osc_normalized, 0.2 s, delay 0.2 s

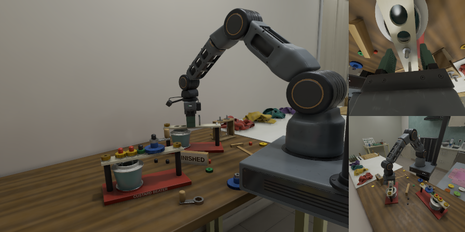R 571 -59 131, 0 0 -100, 66 -75 0, 57. Base. Camera -107 691 365, 71 -68 -19, -70 -71 -6

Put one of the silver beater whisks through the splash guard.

[-0.068, 0.082, 0.165, 0.003, -0.002, -0.057, 0.06, 0.000, 0.000, 0.000]
